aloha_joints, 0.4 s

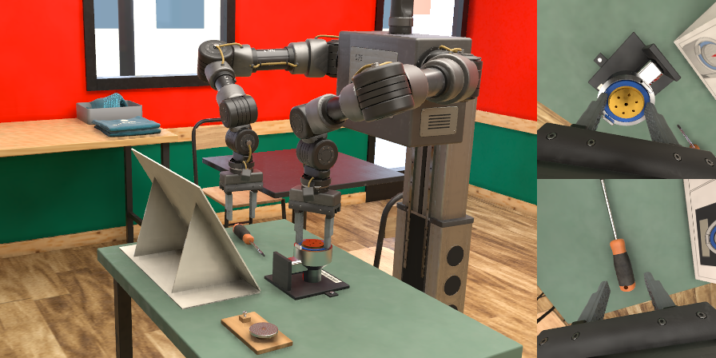R joints 91 16 -119 108 -62 -8 -87, 445 -134 69, 0 0 -100, 100 -6 0, 56. L joints 92 32 -114 121 -70 -10 33, 420 217 106, 0 0 -100, 59 -81 0, 60. Torso joints 841. Base. Camera 1201 1531 642, -44 -86 -25, -90 44 2
[1.604, 0.553, -1.982, 2.113, -1.213, -0.174, 0.578, 0.55, 1.583, 0.282, -2.079, 1.889, -1.081, -0.142, -1.518, 0.50, 0.841, 0.000, 0.000, 0.000]

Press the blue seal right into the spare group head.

[1.613, 0.555, -1.978, 2.127, -1.221, -0.171, 0.590, 0.55, 1.584, 0.282, -2.079, 1.891, -1.082, -0.141, -1.516, 0.50, 0.840, 0.000, 0.000, 0.000]
